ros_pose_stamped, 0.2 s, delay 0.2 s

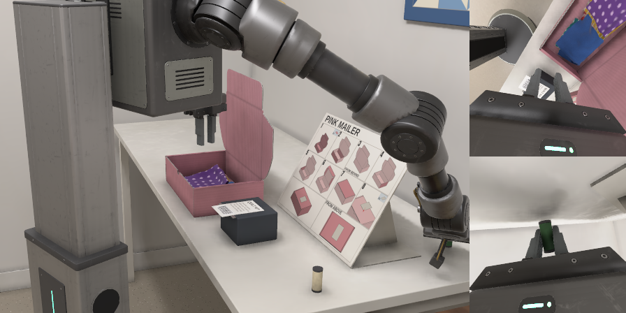R 635 -443 817, 77 35 -53, -41 91 0, 20. L 349 118 1001, 0 0 -100, 100 0 0, 26. Base. Camera -661 -1010 1412, 67 68 -29, 71 -70 1
right_pose: {position: {x: 0.6350, y: -0.4433, z: 0.8166}, orientation: {x: -0.183, y: 0.856, z: 0.101, w: 0.473}}
right_gripper: {position: 0.0200}
left_pose: {position: {x: 0.3495, y: 0.1184, z: 1.0011}, orientation: {x: -0.708, y: -0.706, z: 0.002, w: 0.000}}
left_gripper: {position: 0.0264}
base: {forward: 0.0000, left: 0.0000, turn_left: 0.000}

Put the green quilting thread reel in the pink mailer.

right_pose: {position: {x: 0.5987, y: -0.4614, z: 0.8529}, orientation: {x: -0.183, y: 0.856, z: 0.101, w: 0.473}}
right_gripper: {position: 0.0167}
left_pose: {position: {x: 0.3492, y: 0.1183, z: 1.0012}, orientation: {x: -0.708, y: -0.706, z: 0.002, w: 0.000}}
